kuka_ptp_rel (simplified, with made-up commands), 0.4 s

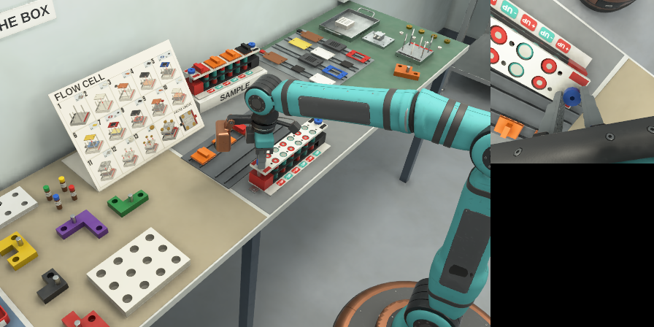R joints -28 -2 106 0 76 -35, 565 273 98, 0 0 -100, -90 45 0, 24. Camera -273 859 1030, 62 -40 -68, -51 -86 3

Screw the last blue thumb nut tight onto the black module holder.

PTP_REL {A1 0.01, A2 0.06, A3 0.10, A4 0.02, A5 -0.12, A6 5.47}
GRIP(14.1)
